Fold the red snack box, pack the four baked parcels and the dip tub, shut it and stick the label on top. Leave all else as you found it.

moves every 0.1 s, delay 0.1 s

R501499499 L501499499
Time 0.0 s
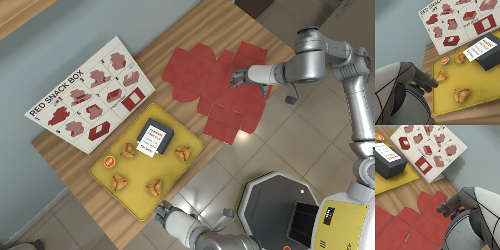C575 R555682329500600500408500538104t509490633i525612635m507613635r489613631e649673349 L494680223500600500592500462104t509510633i525388635m506387635r489387631e523665131

R501497499 L501498499
R501494499e497496500 L501494498e500496501
R500489498e497491500 L501489498e500491501
R501484498e498485500 L501484498e499486501
R501479498e498481500 L501480499e499482501
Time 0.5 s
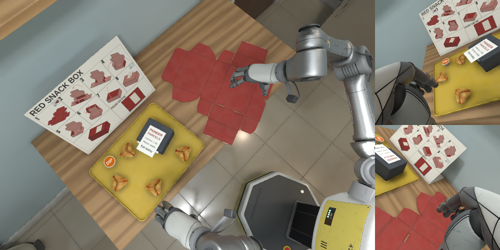C575 R555680329500600500408500538104t509490633i525612635m507613635r489613631e649671349 L494677223500600500592500462104t509510633i525388635m506387635r489387631e523663131

R501475499e497478500 L501476499e500478501
R501472499e495477499 L501472499e500477503
R501473499e495478499 L500473498e500478503
R500477498e496480500 L500477498e500480502
R500479498e497481500 L500480498e499481501
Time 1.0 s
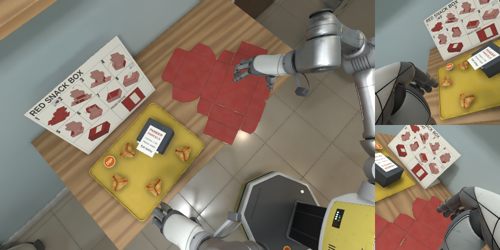C575 R555667329500600500408500538104t509490633i525612635m507613635r489613631e648660349 L494664223500600500592500462104t509510633i525388635m506387635r489387631e523652132

R500477499e497479500 L501477499e499479501
R501475499e498478500 L501476499e500478502
R501478499e498480500 L501479499e500480501
R501479499e497481500 L501479498e499481501
R501478498e497480500 L501477498e499480502
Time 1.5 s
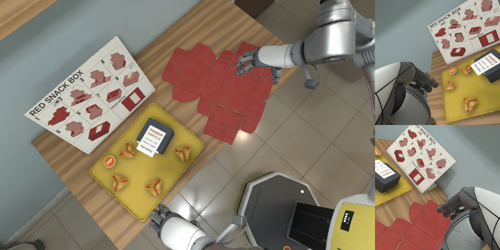C575 R555656329500600500408500538104t509490633i525612635m507613635r489613631e648648349 L494653223500600500592500462104t509510633i525388635m506387635r489387631e523641132

R501477498e498479500 L501477499e499479502
R501477498e498478500 L501477499e500479501
R501478499e497480500 L501478499e500480501
R501477499e497480500 L501478498e500480501
R500478499e497480500 L500479498e499481501
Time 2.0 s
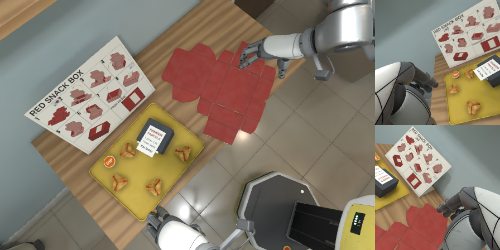C575 R555645329500600500408500538104t509490633i525612635m507613635r489613631e648637349 L494642223500600500592500462104t509510633i525388635m506387635r489387631e523629132

R500477498e497479500 L500477498e499480501
R501476498e497478500 L501476499e499478502
R501475498e498478500 L502476499e500477501
R501476499e498479500 L502477499e500479501
R501477499e497480500 L501478498e500480501
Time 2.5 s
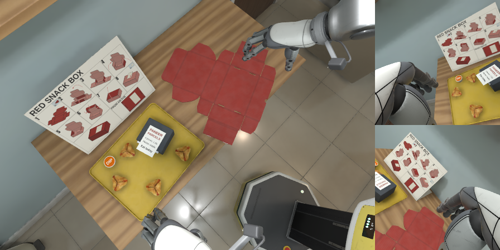C575 R555633329500600500408500538104t509490633i525612635m507613635r489613631e648626349 L494630223500600500592500462104t509510633i525388635m506387635r489387631e523618132

R501479499e497481500 L500479498e499481501
R501479498e498480500 L500479498e499481501
R501482498e499481500 L501482498e499482501
R501485498e499484500 L501486498e499485500
R501490498e498491500 L501491499e499491501
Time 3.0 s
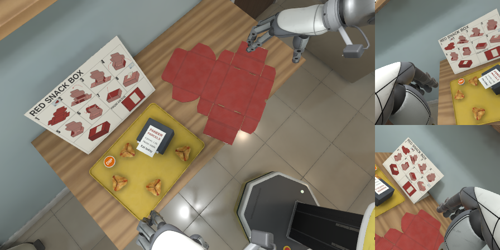C575 R555623329500600500408500538104t509490633i525612635m507613635r489613631e649615349 L494620223500600500592500462104t509510633i525388635m506387635r489387631e523607131

L501495499
hold
hold
hold
hold
hold
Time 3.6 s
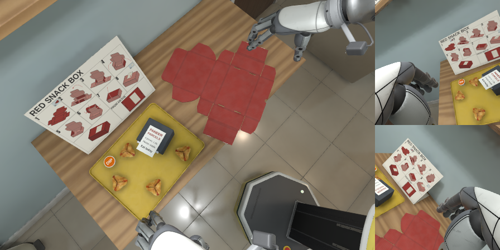C575 R555622329500600500408500538104t509490633i525612635m507613635r489613631e649612349 L493619223500600500592500462104t509510633i525388635m506387635r489387631e523604131

B502494495
B505483487
B509471479
B512461471
B515452464
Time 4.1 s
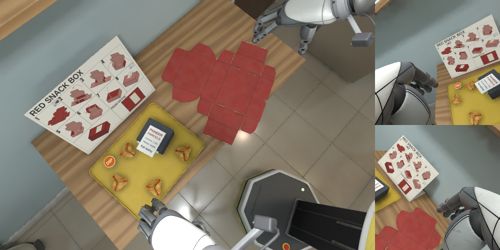C575 R560621337500600501409500541104t509490633i525612635m507613635r489613631e654612356 L495619233500600501591500459104t509510633i525388635m506387635r489387631e522604142

B517444458
B518439454
B519435452
B519433450
B519434451
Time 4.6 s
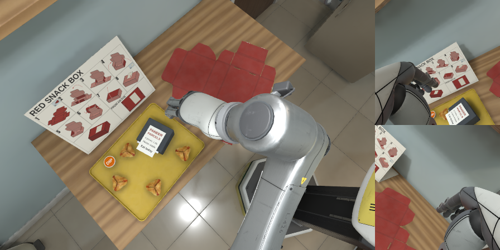C575 R587621382500600500416500555104t509490633i525612635m507613635r489613631e683612384 L507619289500600500584500445104t509510633i525388635m506387635r489387631e520604193

B518437453
B517442456
B515450462
B513459469
B510468476
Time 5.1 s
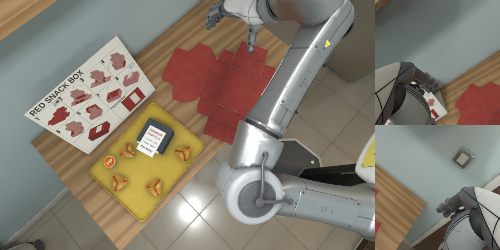C575 R625622424500600499426500567104t509490633i525612635m507613635r489613631e719612410 L531619345500600499574500433104t509510633i525388635m507387635r489387631e527604247

B506480484
B503491493
hold
hold
hold
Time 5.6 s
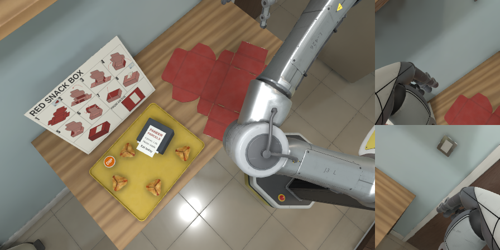C575 R637621434500600500430500571104t509490633i525612635m507613635r489613631e730612417 L539619360500600500570500429104t509510633i525388635m506387635r489387631e531604263

hold
hold
hold
hold
hold
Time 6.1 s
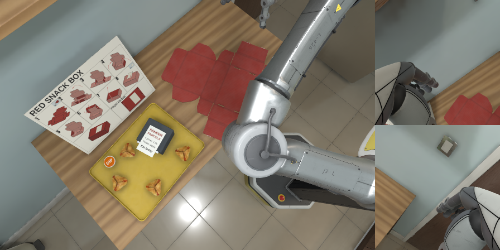C575 R637622435500600500430500571104t509490633i525612635m507613635r489613631e730612417 L539619361500600500570500429104t509510633i525388635m507387635r489387631e531604264

hold
R498500497499500501500
R493503494496501503500
R485506489492501506500e491506503
R476508484487502510500e490510504
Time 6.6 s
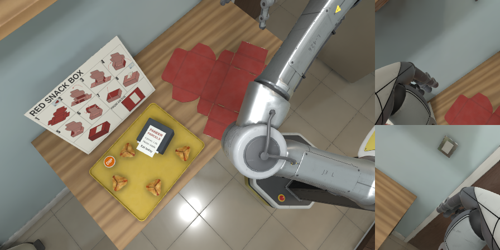C575 R635622433498600497430501571104t509490633i525612635m507613635r489613631e730613417 L539619360500600500571500429104t509510633i525388635m506387635r489387631e531604264

R469510477482503513500e489512504
R463511471476505515500e485517505
R458509467470507517500e483519505
R454506464463509518500e481523505
R452503462457512518500e480526504
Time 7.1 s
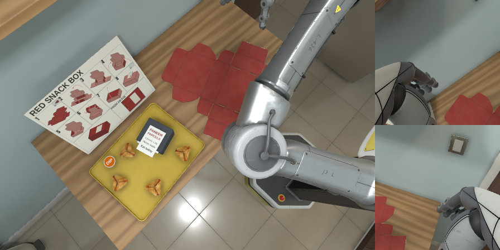C575 R617627420475590464434511574104t509490633i525612635m506613635r489613631e724619419 L539619360500600500571500429104t509510633i525388635m506387635r489387631e531604264

R451497463449515517500e479530503 Le500501501
R451493468442518515500e480533502
R452490476435520512500e479538500
R453489488430521508500e478541498
R455493503425522504500e478542496
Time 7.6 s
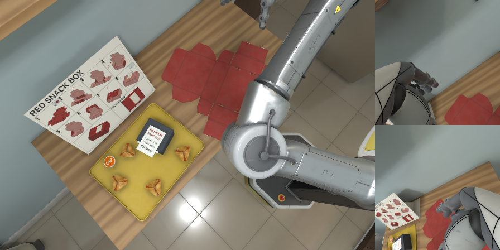C575 R590622402441520422445560557104t509490633i525612635m506613635r489613631e714633420 L539619360500600500571500429104t509510633i525388635m506387635r489387631e531604263

R457499516420522501500e477543494
R460501525417521499500e476541492
R463503531416519499500e474539490
R467510533417517498500e473537488
R470524533417516497500
